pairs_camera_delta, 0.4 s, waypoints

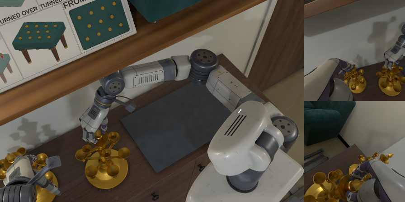R -187 120 1193, -1 56 83, -66 62 -43, 23, tips 16 28 124, 24 66 125, 6 66 125, -10 40 66, -21 39 60. L -276 190 872, 24 34 91, 68 61 -41, 96, tips 15 12 123, 21 -106 124, 4 -106 125, -13 -107 122, -28 -104 102. Base. Camera 1351, 1 -56 -83

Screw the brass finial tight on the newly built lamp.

R: position x=+0 y=+0 z=+0 rotation rx=+0.0 ry=+8.9 rz=+13.5 grip=-17 thumb thumb_x=+1 thumb_y=+22 thumb_z=-7 index index_x=-1 index_y=-11 index_z=-3 middle middle_x=+0 middle_y=-9 middle_z=-4 ring ring_x=+0 ring_y=+0 ring_z=-4 little little_x=+1 little_y=+0 little_z=-4 | L: position x=+0 y=+0 z=+0 | base forward=+0 left=+0 turn_left=+0.0
